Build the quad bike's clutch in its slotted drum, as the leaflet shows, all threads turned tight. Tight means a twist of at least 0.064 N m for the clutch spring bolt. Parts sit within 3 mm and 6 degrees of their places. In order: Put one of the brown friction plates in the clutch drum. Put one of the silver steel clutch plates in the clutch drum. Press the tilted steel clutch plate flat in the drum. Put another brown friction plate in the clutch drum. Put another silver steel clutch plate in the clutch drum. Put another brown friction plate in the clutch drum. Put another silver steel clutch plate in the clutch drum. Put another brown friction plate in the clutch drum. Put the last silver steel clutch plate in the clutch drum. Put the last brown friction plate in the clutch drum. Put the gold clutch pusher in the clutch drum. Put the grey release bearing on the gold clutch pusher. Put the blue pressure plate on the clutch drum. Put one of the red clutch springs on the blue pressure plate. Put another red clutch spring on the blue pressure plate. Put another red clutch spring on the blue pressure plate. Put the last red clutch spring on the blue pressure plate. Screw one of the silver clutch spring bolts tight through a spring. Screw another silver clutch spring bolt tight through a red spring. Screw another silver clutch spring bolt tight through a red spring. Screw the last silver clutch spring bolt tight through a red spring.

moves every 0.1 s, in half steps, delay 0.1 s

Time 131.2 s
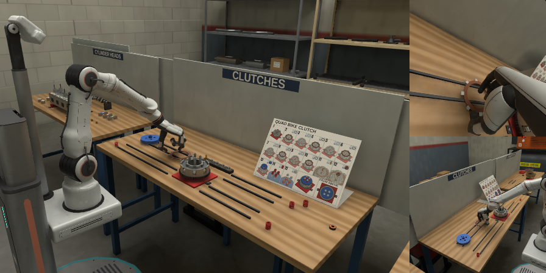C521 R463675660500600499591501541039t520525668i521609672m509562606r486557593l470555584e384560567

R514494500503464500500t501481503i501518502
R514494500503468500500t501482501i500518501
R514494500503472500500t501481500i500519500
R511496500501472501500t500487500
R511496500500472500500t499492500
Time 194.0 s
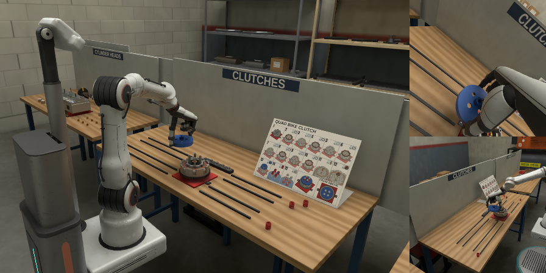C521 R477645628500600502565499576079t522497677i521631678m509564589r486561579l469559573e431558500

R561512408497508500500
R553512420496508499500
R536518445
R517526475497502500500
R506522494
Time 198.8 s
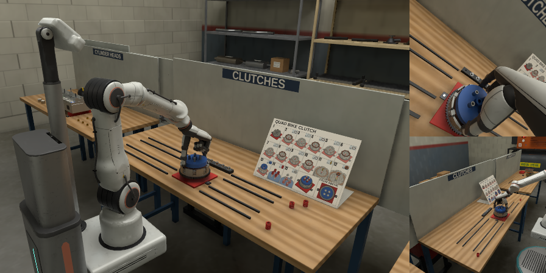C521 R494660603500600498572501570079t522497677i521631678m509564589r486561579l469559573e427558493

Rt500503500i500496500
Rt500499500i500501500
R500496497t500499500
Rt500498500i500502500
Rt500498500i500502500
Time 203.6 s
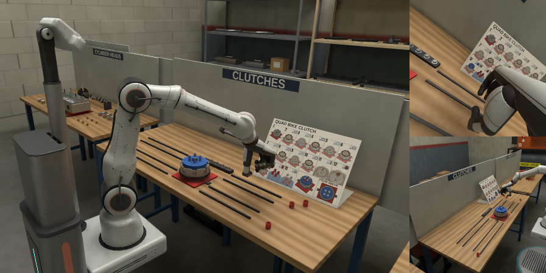C521 R561659560499600499571501571019t524536654i525591656m509562605r486557593l470556584e449560504

R555522462t500501501i499503501m500500502r500500501l500500501
R557524461t500501501
R555524462501500499500t500500501r500500501l500500501
R555524462
R555524462
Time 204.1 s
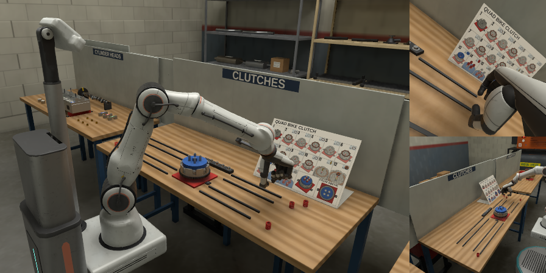C521 R575665550499600499571501571015t524540655i524592656m509562605r486557593l470556584e463565504

R555524462500500497500
R554522464
R550520465
R544516471
R536514476
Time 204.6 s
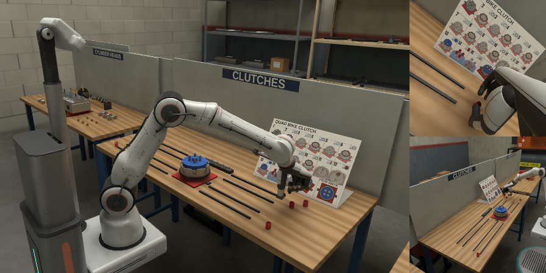C521 R592673539499600500571501571015t524541655i524593656m509562605r486557594l470556585e477572502

R524510482
R517506486
R509500492501500499500
hold
R497498500
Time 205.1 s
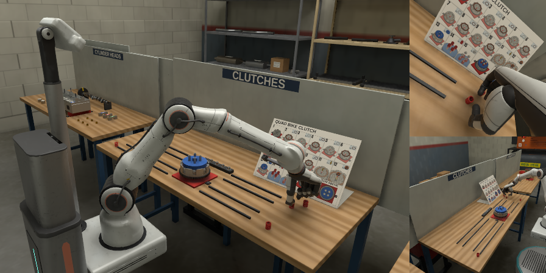C521 R599676534499600500570500571015t524541655i524593656m509562605r486557594l470556585e483576501

hold
hold
hold
R497496503
hold
R496496501
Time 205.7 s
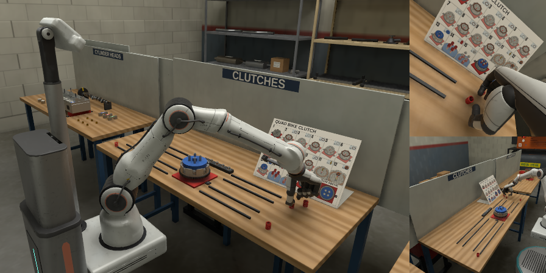C521 R599676535500600500571500571015t524541655i524593656m509562605r486557594l470556585e483576501

R497496500
hold
hold
R493512507
R487526515
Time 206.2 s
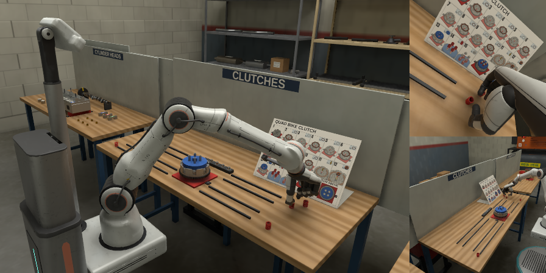C521 R599676535500600500571500571015t524541655i524593656m509562605r486557594l470556585e483575501

R490532513
R493528504
R497516500
Rt500503500i500497500
Rt500506500i500495500
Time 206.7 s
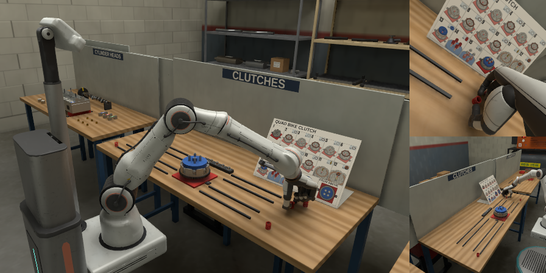C521 R598683537500600500571500571015t524541655i524593656m509562605r486557594l470556585e484576502

hold
Ri500495500
Ri500495500
Rt500501500i501495500
Rt500502500i500499500
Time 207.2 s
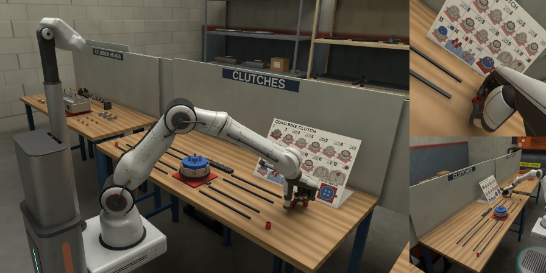C521 R598683537500600500571500571006t524547655i525586657m509562605r486557594l470556585e484576502

Rt501502498i501497498m500500499r500500499l501500499
Rt501506497i501494497m500500496r500500496l501500496
Rt501508496i502490495m500499495
Rm500500495r500500496l501501496
Rt501509497i502490496m500500495r500500496l501501496
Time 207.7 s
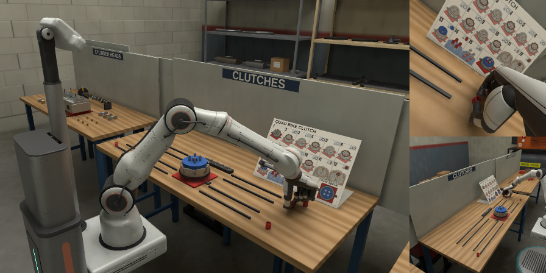C521 R598683537500600500571500571004t525548654i526584656m509562603r486557591l470556582e484576502

Rm500500495r500500496
Rm500500496r500501496l500501497
Rt501510496m500500496r500501496l500501497
R496496501m500500496r500501496l500501497
R489484506500498500500m500500496r499501496l500501497
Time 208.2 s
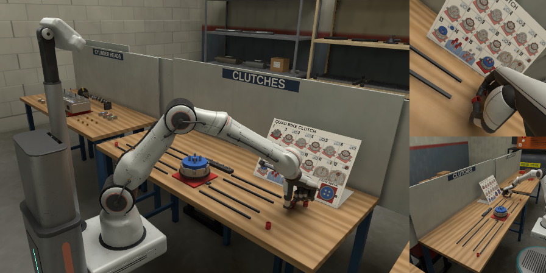C521 R598683537500600500571500571003t525548654i526583656m509562595r486557585l470557577e484576502

R474470514500494500500
R446464534500488500500m500501497r499502498l500501498
R420466553500482500500
R403468564500478500500m500502498r500502499l500501499
R398466567500476500500
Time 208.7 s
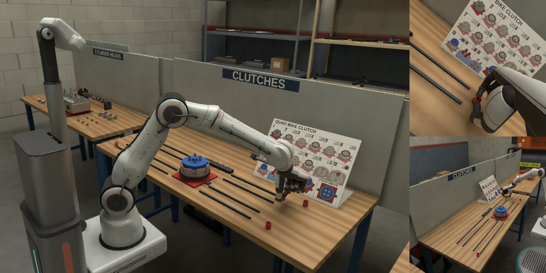C521 R589677543500600500566500575003t525548654i526583657m509562590r486559581l469559573e475571504

R395466570499474501500r500502499
R393464571500474503500
R393464571501474504500
R396466569500476503500
R395466570500476503500
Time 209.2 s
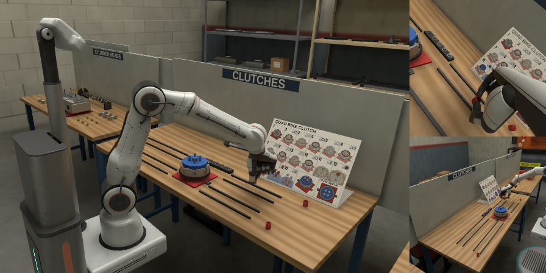C521 R559667564501600500545500589004t525548654i526583657m509564589r486561580l469560572e457562505

R393466569501474504500
R395466567501474504500
R395466570503476503500
R393464571501476501500
R396466569500476503500
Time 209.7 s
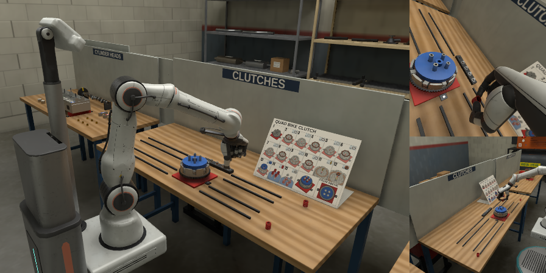C521 R530658583501600500523500597004t525548654i526583657m509564589r486561580l469560572e441559504

R398466570501474504500
R403470564501476504500
R429486548501482501500
R452502531503488503500
R477508514
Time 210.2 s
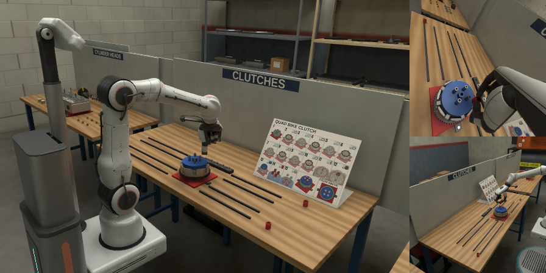C521 R506651599501600499503501600004t525548654i526583657m509564589r486561580l469560572e434558501

hold
R500500500
hold
hold
hold
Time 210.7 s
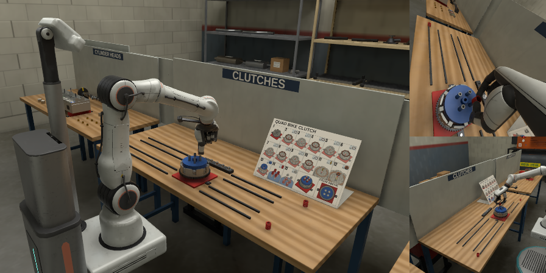C521 R502652603500600500500500600004t525548654i526583657m509564589r486561580l469560572e435558502

R500498497
R501500496
hold
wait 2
R501504499
R503512500
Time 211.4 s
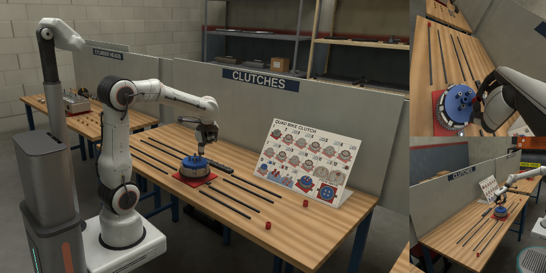C521 R502653602500600500500500600004t525548654i526583657m509564589r486561580l469560572e435558502

R501514499
R501512499
R500506497
hold
R499498499
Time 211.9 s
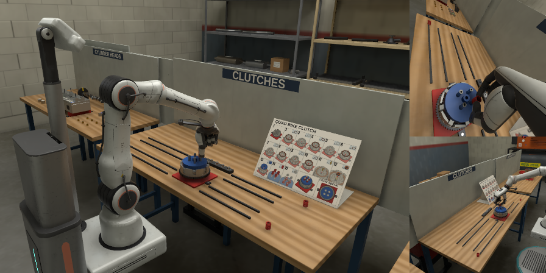C521 R502656602500600500500500600004t525548654i526583657m509564589r486561580l469560572e436558503

hold
R500500500
R501508499
R500518497
R499522499
R499518499t502509497i501490495
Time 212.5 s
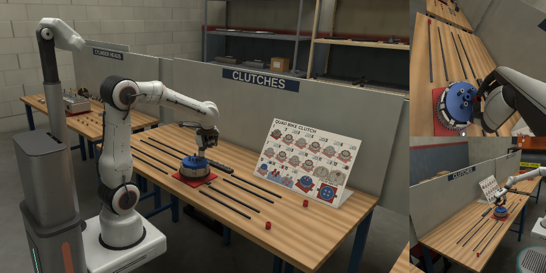C521 R502659602500600500500500600004t525548654i526583657m509564589r486561580l469560572e436558503

R500510497
Rt501507498i501493497
Rt500502499i501497499
R499498499t499500500i501500500
Rt499499500i500501500
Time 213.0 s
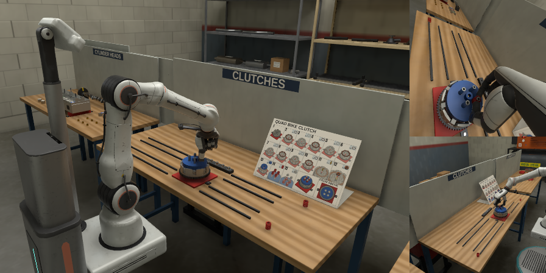C521 R502661602500600500500500600005t526547654i526584657m509564589r486561580l469560572e437559504

Rt500498500i500502500
Rt500498499i500502499
Rt500495499i499506499m500499503r500499502l500499502
Rt500496500m500499508r500500505l500500504
Rt500499501m500497510r500498505l500498505
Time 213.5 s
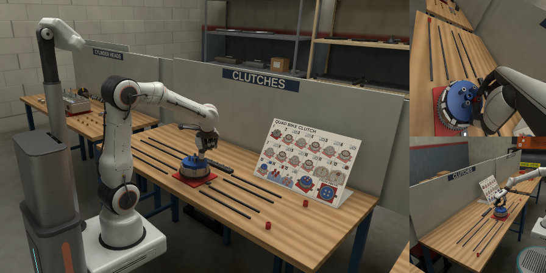C521 R502661602500600500500500600012t525543654i526589656m509563590r486560581l468559573e437559504

Ri499501500m500498510r500495506l501497508
Rm500500508r500496506
Rm500501506r500498505l501500504
Rt499500500r500500503l501500502
Rr500500503l501500502
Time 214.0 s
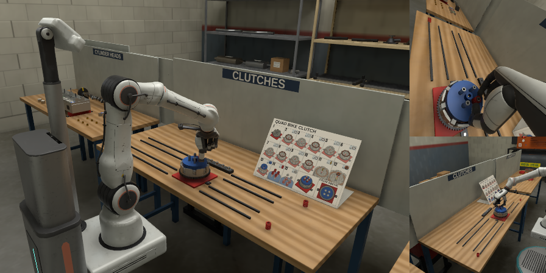C521 R502661602500600500500500600012t525543655i525591656m509561604r486556590l469557582e437559504

hold
Rr500501502l501499501
Rr500501502
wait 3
R503472494
R510446485500504500500t500498500i500501500
R530446454500510500500
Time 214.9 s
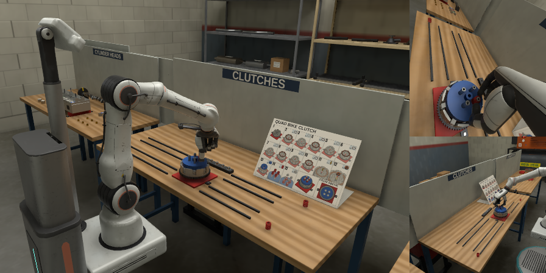C521 R502659602500600500500500600012t524543655i525591656m509562605r486557594l470555584e436558503

R550462420500516500500
R563472401500520500500
R567480394499524501500
R567492394497524500500
R567504394497522500500
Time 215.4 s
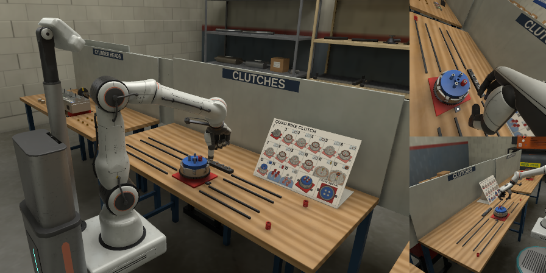C521 R516648582500600502516498599014t524541655i525592656m509562605r486557594l470555584e429558497

R569514396497522500500
R569526396497522500500
R566536399496522499500
R564542400496522499500
R563544399497522500500
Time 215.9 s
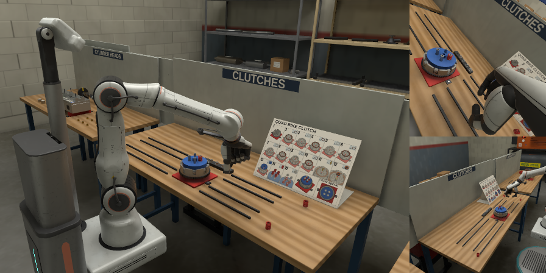C521 R534653554500600502536498593014t524541655i525592656m509562605r486557594l470555584e431558498

R563544399497522500500
R564544400496522499500
R564542403496522499500
R563542401497522497500
R563542401499522499500
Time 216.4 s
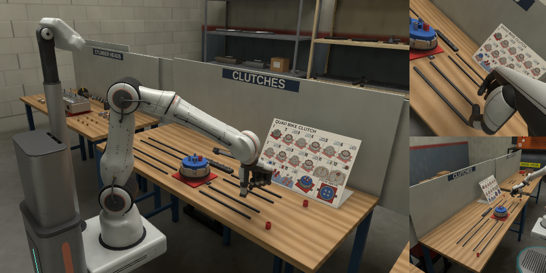C521 R550663529499600501553499585014t524541655i525592656m509562605r486557594l470555584e444559497

R561540403499522499500
R557538410496520499500
R544530431497516497500
R531522452497510497500
R516510476
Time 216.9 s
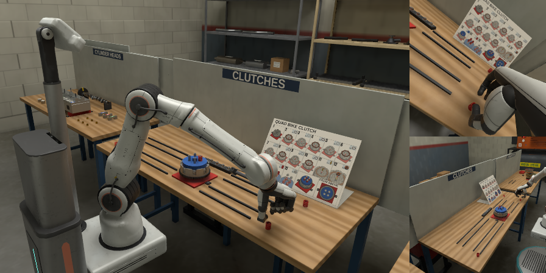C521 R567674503499600501569500573014t524541655i525592656m509562605r486557594l470555584e459563492

R503504492499502499500
hold
hold
hold
hold
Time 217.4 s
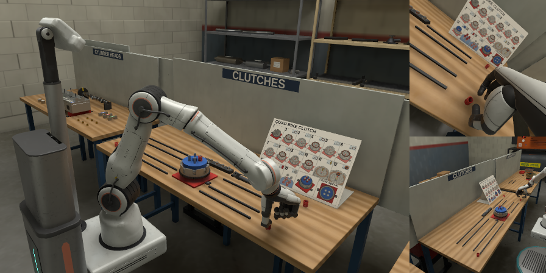C521 R569676499500600501570500571014t524541655i525592656m509562605r486557594l470555584e460564491

R499498501
R497498503
hold
R499500501
hold
hold
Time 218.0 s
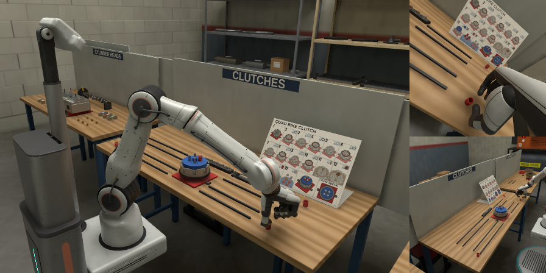C521 R569676500500600500570500571014t524541655i525592656m509562605r486557594l470555584e460564491

R490512507
R483526514
R486532511
R493526504
R496518501
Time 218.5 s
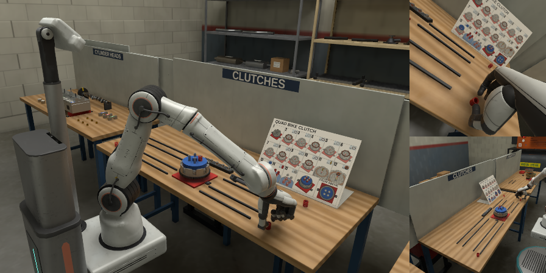C521 R567681502500600500570500571014t524541655i525592656m509562605r486557594l470555584e461564492

Rt500504500i500498500
Rt500506500i500495500
hold
Ri500495500
Ri500495500
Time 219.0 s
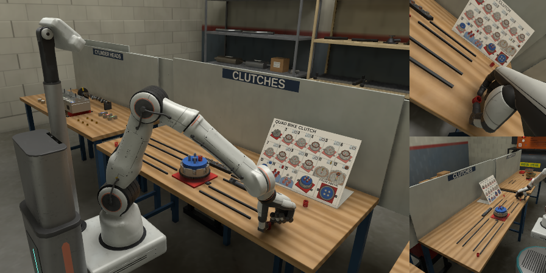C521 R567683502500600500570500571008t524546655i525588656m509562605r486557594l470555584e461564491

Rt500502500i500495500
Rt500498500i500499500
Rt501502498i501497498m499500499r500500498l500500499
Rt501507496i501494496m500500496r500500496l500500496
Rt501510495i501491495m500500495r500500496l501500496
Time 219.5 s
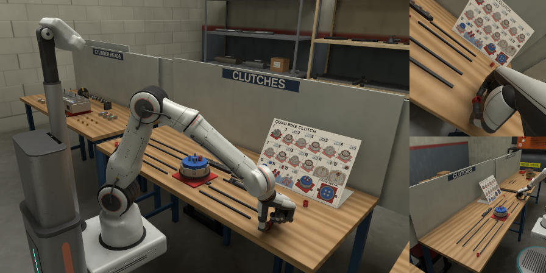C521 R567683502500600501570500571006t524546655i525585657m509562605r486557594l470555584e461564491

Rm500500495r500500496l501501496
Rt501509497i501491497m500500495r500500496l501501496
Rm500500496r500500496
Rm500500496r500501496l500501497
Rm500500496r500501496l500501497
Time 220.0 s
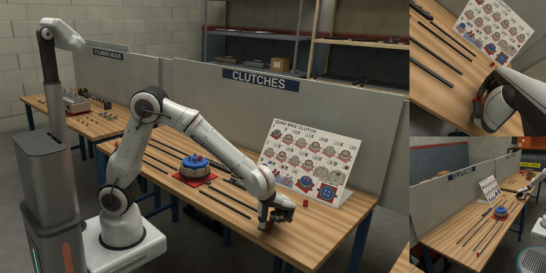C521 R567683502500600500570500571003t524548653i525583656m509562598r486557587l470556578e461564491

R499496501
R491482508500502500500i502491496m500500496r499501496l500501497
R483468523500504500500
R466460548497510500500m500501497r499502498l500501498
R449460573497516500500
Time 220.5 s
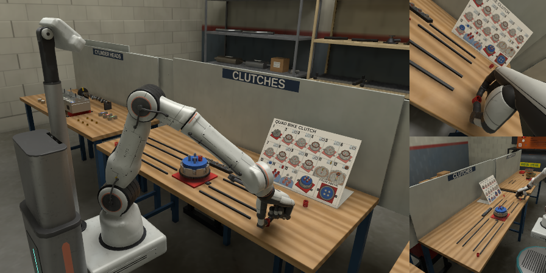C521 R565680504500600501572500570003t524548654i526583656m509562591r486558581l469558573e458563493

R436456591500520500500m500502498r500502499l500501499
R431454596500520500500
R437456590500518500500r500502499
R443460582501516501500
R447464575501516501500
